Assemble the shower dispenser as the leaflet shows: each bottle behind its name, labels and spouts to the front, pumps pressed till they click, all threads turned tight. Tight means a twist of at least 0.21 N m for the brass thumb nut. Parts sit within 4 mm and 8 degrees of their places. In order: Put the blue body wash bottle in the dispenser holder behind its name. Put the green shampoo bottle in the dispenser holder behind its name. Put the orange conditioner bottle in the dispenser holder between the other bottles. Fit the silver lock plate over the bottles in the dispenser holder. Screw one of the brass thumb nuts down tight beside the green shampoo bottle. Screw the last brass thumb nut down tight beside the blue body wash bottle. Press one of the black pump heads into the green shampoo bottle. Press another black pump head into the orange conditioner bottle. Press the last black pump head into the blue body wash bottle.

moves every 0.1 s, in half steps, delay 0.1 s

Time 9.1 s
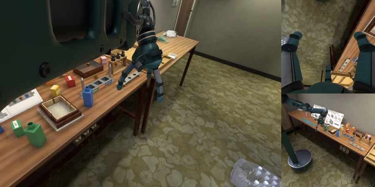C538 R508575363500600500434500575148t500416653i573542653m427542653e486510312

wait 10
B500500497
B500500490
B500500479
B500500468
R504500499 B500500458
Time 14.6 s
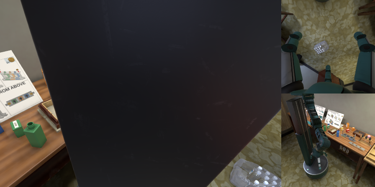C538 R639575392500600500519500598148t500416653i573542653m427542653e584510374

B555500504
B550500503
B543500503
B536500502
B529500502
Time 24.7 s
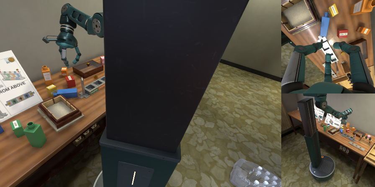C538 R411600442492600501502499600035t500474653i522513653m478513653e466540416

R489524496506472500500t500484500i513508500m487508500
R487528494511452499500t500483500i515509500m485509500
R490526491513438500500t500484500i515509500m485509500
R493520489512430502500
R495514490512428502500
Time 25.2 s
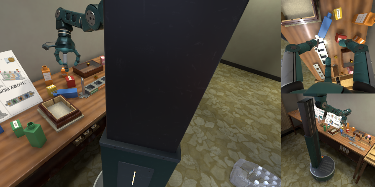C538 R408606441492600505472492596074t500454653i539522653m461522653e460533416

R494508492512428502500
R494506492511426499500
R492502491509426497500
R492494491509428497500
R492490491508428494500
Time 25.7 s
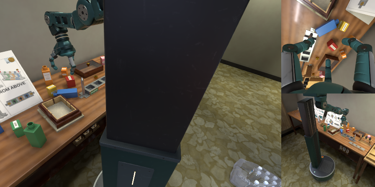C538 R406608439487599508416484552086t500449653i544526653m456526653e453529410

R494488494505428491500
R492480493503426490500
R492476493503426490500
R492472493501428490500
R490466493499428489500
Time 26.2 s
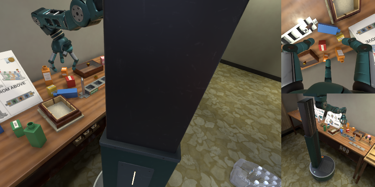C538 R405605437489599504401489495086t500449653i544526653m456526653e451530405

R488464492499428489500
R488460492499426491500
R488456492499426491500
R490454493499426491500
R490454491499426489500
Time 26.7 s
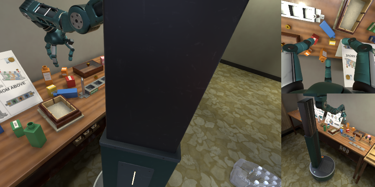C538 R401593435498600498429497430086t500449653i544526653m456526653e451535398

R492454491500428487500
R493454489498428485500
R495454490499428483500
R497456491500430479500
R499460489499434477500
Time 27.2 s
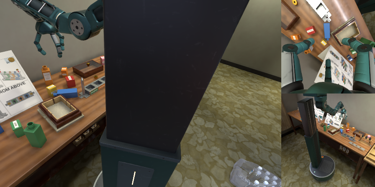C538 R400581433512599501486502401086t500449653i544526653m456526653e451538394

R499464489500440475500
R499472491500452479500
R500480494498466485500
R501488498499482491500
hold
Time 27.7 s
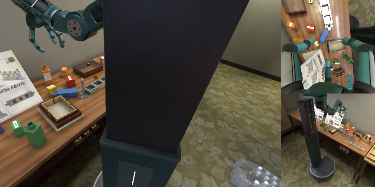C538 R400574431527596508527501404086t500449653i544526653m456526653e450537391

R502500501500498500500
hold
hold
hold
R500502500
R500510500e498508499
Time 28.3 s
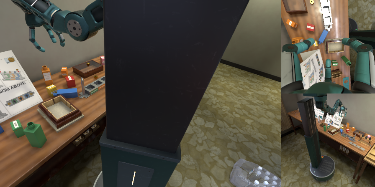C538 R400573431528596509531500405086t500449653i544526653m456526653e450537391

R500520500e498520499
R500530500e498530499
R500538500e500536500
R500546500e500540500
R500548500e500542500
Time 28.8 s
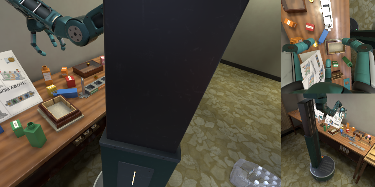C538 R400580431528596509531500405086t500449653i544526653m456526653e450543391

R500546500e500542500
R502542501e500542500
R502542501e500542500
R500538500e500540500
R500540500e498540499
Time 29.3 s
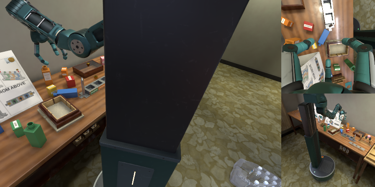C538 R400593431528596509531500405086t500449653i544526653m456526653e451556391

R500540500e498540499
R500540500e500540500
R501538498e500540500
R501538498e500540500
R500538500e500540500
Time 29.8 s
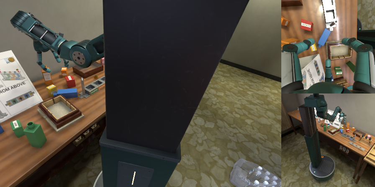C538 R400603431528596509531500405086t500449653i544526653m456526653e450566391

R502542501e500542500
R502542501e500540500
R500538500e500538500
R500538500e497538501
R500538500e498540499
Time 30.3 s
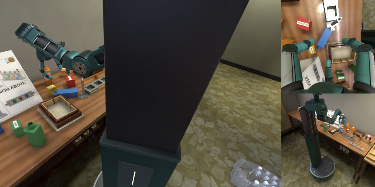C538 R400613431528596509531500405086t500449653i544526653m456526653e451575391

R500540500e500542500
R500540500e498542499
R500544500e500542500
R500542500e500540500
R500538500e500540500
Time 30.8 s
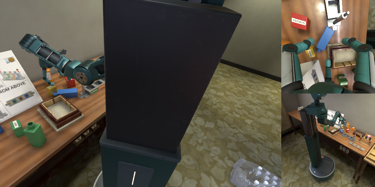C538 R400623431528596509531500405086t500449653i544526653m456526653e450585391

R502538501e500542500
R500540500e500542500
R500540500e500542500
R500536500e497540501
R500526500e497534501
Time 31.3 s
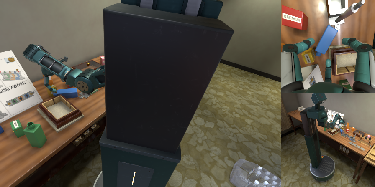C538 R400635431528596509531500405086t500449653i544526653m456526653e450598391

R500516500e497522501
hold
hold
hold
hold
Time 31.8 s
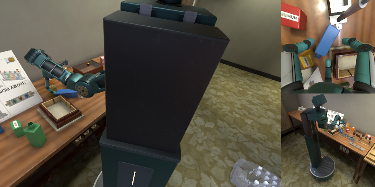C538 R400637431528596509531500405086t500449653i544526653m456526653e450601391

R501504498
R501508498
R501518498
R501530498
R500544500
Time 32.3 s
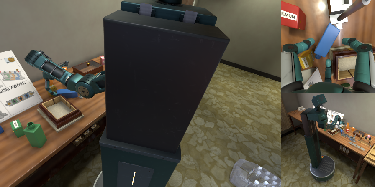C538 R400641431528596509531500405086t500449653i544526653m456526653e451602391

R500550500t500503500i498499500m502499500
R502544501t500505500i496498500m504498500
R500530500500502500500
R500516500t500505500i496497500m504497500
R500506500500500500500t500505500i496497500m504497500
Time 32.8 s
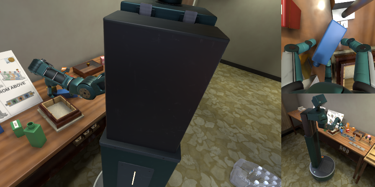C538 R400650431528595509530500405078t500453653i541524653m459524653e452604391

Rt500505500i496497500m504497500
Rt500506500i496497500m504497500
Rt500506500i495497500m504497500
Rt500506500i495497500m504497500
Rt500503500i495497500m504497500
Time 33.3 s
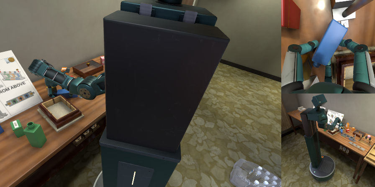C538 R400650431528596509530500405063t500462653i535520653m465520653e452604391

Rt500500499i500500499m505497500
Ri501500500
Rm501499500
Rt500507499i493496499m504497499
Rt500512498i488493497m509494497
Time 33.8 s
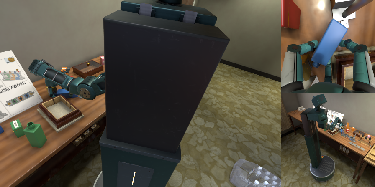C538 R400650431528595509530500405060t500461652i534520653m468519653e452604391

Rt500514497i484491495m514492495
Ri488493496
R500498500i490494497m510493497
R500490500i489494496m511494496
R500476500
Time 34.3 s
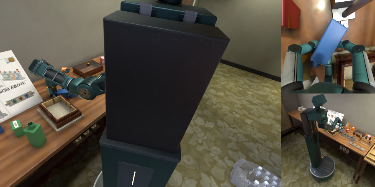C538 R400650431528595509530500405053t500461653i529517651m471517651e452604391

R500456500
R500438500
R500428500i491494497m509495497
R500426500
R500428500
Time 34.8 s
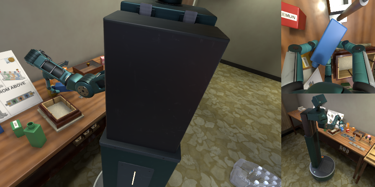C538 R400635431528596509530500405053t500461653i528516651m472516651e449600391

R500430500
R502448501
R500466500
R500484500
hold
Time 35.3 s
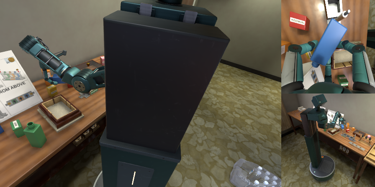C538 R400623431528596509530500405053t500461653i528516651m472516651e447596392

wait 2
Ri492494498m508494498
Ri492494498m508494498
Ri492493497m508494497
Ri491493497m508494497
Ri492493497m508494497
Ri492493497m508494497
Ri492493497m508493497
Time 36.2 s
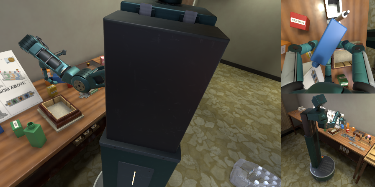C538 R400623431528595509530500405053t500461653i528516651m472516651e447595392

R499500502499498502500i492493497m508493497
R499498504496498505500i492493497m508493497
R500498506493496510500i492493497m508493497
R500498508491494516500i492493497m508493497
R501496509488494519500i492493497m508493497
R502494507485492522500i492492497m508493497
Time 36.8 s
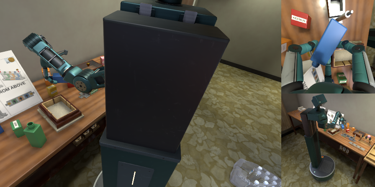C538 R399623432520598505534498406053t500461653i528516651m472516651e449598395

R503494503483490528500i492492497m508493497
R505492497482490532500i492492497m507493497
R511490491481492534500i492492497m507493497
R517490486480492536500i492492497m507493497
R523490480477492539500i492492497m507493497
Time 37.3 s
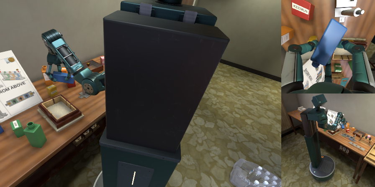C538 R400621431496600491542493409053t500461653i528516651m472516651e456604399

R529490474477492539500i493492497m507493497
R535490469479494542500i493492497m507492497
R540492466479496542500t500515496i493492497m507492497
R547496464479498540500i493492497m507492497
R553500464481498540500i493492497m507492497
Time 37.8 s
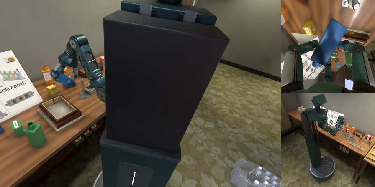C538 R407618424462588472549494413053t500461653i528516651m472516651e472618402

R559506466481500540500i493492497m507492497
R563510472481502540500i493492497m507492498
R566516477484502537500i493491497m507492498
R569522482485504535500i493491497m507492497
R566528489485504533500i493491497m507492497
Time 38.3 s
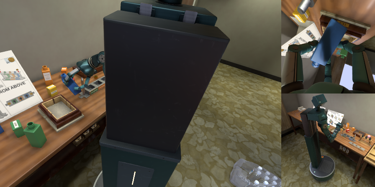C538 R421619415435564460550498414053t500461653i528516651m472516652e497633393

R564530495486506531500i493491497m507492497
R561532500487506527500i493491497m507492497
R555532505490506524500i493491497m506492497
R548530509492506520500i493491497m506492497
R539526508493504515500i493491497m506492497
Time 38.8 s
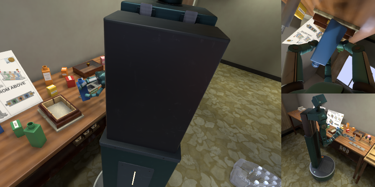C538 R437626414418540458546501411053t500461653i528516651m472516652e517638372

R529520507495502511500i493491497m506492497
R518514503498502508500i493491497m506492497
R508506502i493491497m506492497
R502502501500500500500i494491497m506492498
Ri494491497m506492498
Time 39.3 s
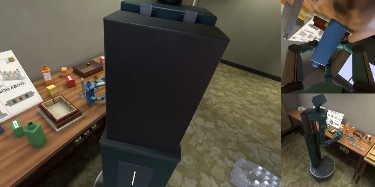C538 R444630416414530459543502410053t500461653i528516651m472516651e520638365

Ri494491497m506492498
Ri494491497m506492497
Ri494491497m506492497
Ri494491497m506492497
Ri494491497m506492497
Ri494491497m506492497
R500510500i494491497m506492497
R500524500i494491498m506492498
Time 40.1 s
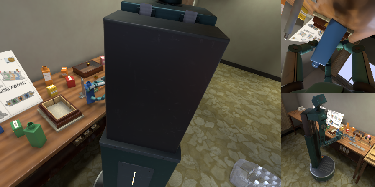C538 R444631416414530459543502410053t500461653i528516651m472516651e520638365

R500532500i494491498m505492498
R500532500i494491497m505492498
R502526501i494491497m506492498
R502518501i494491497m506492498
R500512500i494491497m505492498
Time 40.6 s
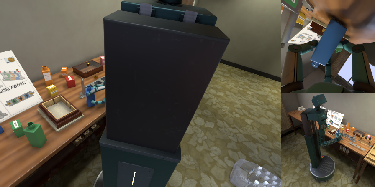C538 R444638416414530459544502410053t500461653i528516651m472516652e521637363

Ri494491497m505492497
R500502500i494491497m505492497
Ri494491497m505492497
Ri495491497m505492498
Ri495491497m505492498
Ri495491497m505492498
Ri495491498m505492498
Rt500511497i496494498m504494498
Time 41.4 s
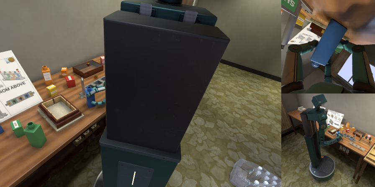C538 R444639416414530459543502410054t500460653i529517651m472516651e521637363

Rt500504499i499498499m501498499
Rt500499500i501500500m499500500
Rt500499500i501501500m499501500
Rt500499500i502501500m498501500
Rt500499500i502501500m497501500
Rt500495500i507504501m493504501
Rt500491499i510506501m489506501
Rt500494499i509505501
Rt500499499
Ri503502500
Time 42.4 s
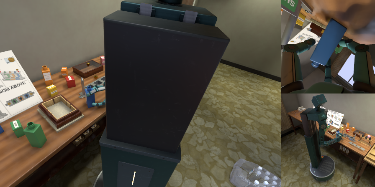C538 R444639416414530459543502410077t500451652i539523652m460523652e521637363

Rt500501500
R502500501
R513496506
R526492512
R538486518
R546480521
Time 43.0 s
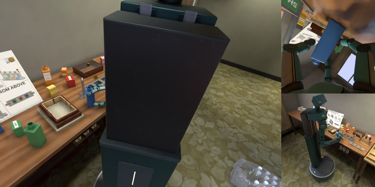C538 R446638417414530459543501410078t500452652i541524652m459524652e520637363

R548468521
R540454519
R524432512
R509416505
R500420500
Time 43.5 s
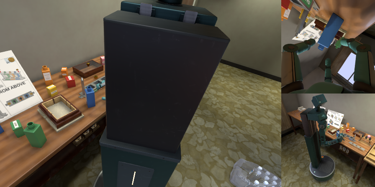C538 R457628422414530459543502410079t500452652i541524652m459524652e518638369

R498436499
R500464500
R500486500
hold
hold
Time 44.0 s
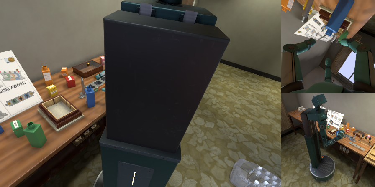C538 R457614422414530459543501410079t500452652i541524652m459524652e517638378

hold
R500496500
R500488500e499488502
R500476500e500474500
R500468500e501464498
R500460500e499460502
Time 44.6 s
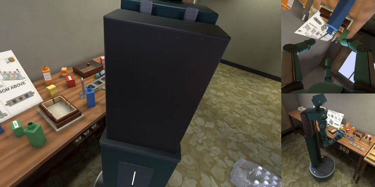C538 R457611422414530459543502410079t500452652i541524652m459524652e517633378

R500452500e500458506
R500448500e500456508
R500452500e500456506
R500456500e499458502
R500460500e500458500
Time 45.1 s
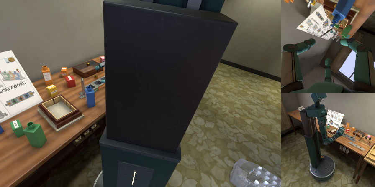C538 R457600422414530459543501410079t500452652i541524652m459524652e517625379

R500460500e500458500
R500460500e500458500
R500458500e499458502
R500458500e500458500
R500460500e500458500
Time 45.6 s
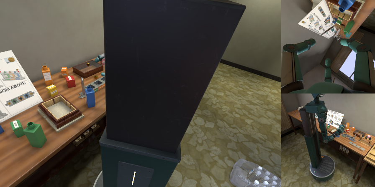C538 R457588422414530459543501410079t500452652i541524652m459524652e517612379

R500458500e499458502
R500458500e499458502
R500460500e500458500
R500462500e501458498
R500460500e500458500
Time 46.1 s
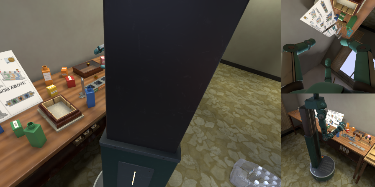C538 R457578422414530459543502410079t500452652i541524652m459524652e517603379

R500460500e500458500
R500460500e500458500
R500458500e500458500
R500456500e499458502
R500458500e500458500
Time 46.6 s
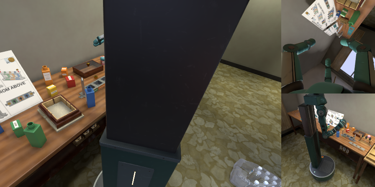C538 R457567422414530459543501410079t500452652i541524652m459524652e517592379

R500458500e500458500
R500460500e500458500
R500460500e500458500
R500462500e501458498
R500468500e500458494
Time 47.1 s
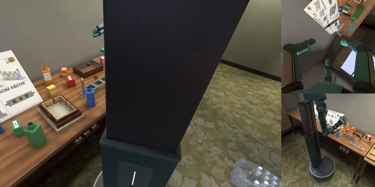C538 R457557422414530459543502410079t500452652i541524652m459524652e517581379

R500476500e500466492
R500486500e499480496
hold
hold
R499504502509496492500t500502500i498499500m502499500
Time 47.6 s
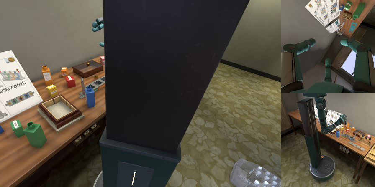C538 R457551422414530459543502410079t500452652i541524652m459524652e517574378

R497508503520492483500t500508500i493496500m507496500
R492512506534488471500t500512500i490494500m510494500
R489518509545484462500t500512500i490494500m510494500
R488524513552482454500t500512500i490494500m510494500
R487530515552482447500
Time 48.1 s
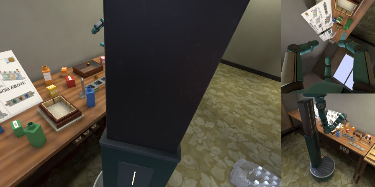C538 R456555423425554462552512415058t500463652i533519652m468519652e515574386

R484538512546482441500t500503499i495497499m505497499
R481542507538486439500t500501500i499499500m501499500
R480542502529496442500
R481542500521508446500t500504499i495497498m505497498
R483542501516520450500t500501500i499499500m501499500
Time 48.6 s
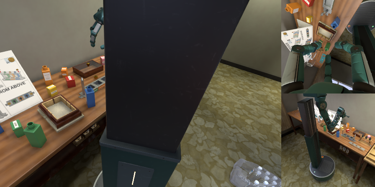C538 R453566426468593483569510429043t500470652i526515652m474515652e502570395

R486542504514532454500t500501500i498499500m501499500
R485550500516542461500t500504499i495497499m505497499
R483562495516550467500t500499501i501501501m499501501
R478582485514556481500t500503499i496498499m504498499
R476598478512560495500t500500501i501501501m499501501
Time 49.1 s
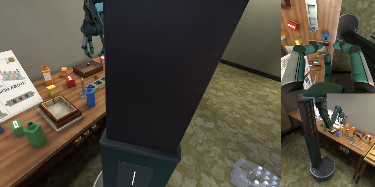C538 R448581426506600499542497409035t500473652i522513652m478513652e493570385

R477612474506554508500t500502499i497498499m503498499
R479616473500542513500t500506498i492495497m508495497
R482608476497530510500t500499501i501501501m498501501
R487592481498520506500m496502502
R493568489499510504500
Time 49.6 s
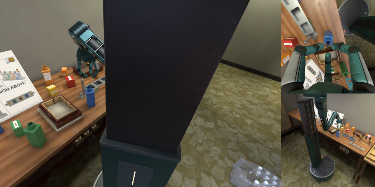C538 R443607420502600500506500400025t500477651i517510650m483510650e500573379

R497544497
R498520499499502502500
hold
hold
hold
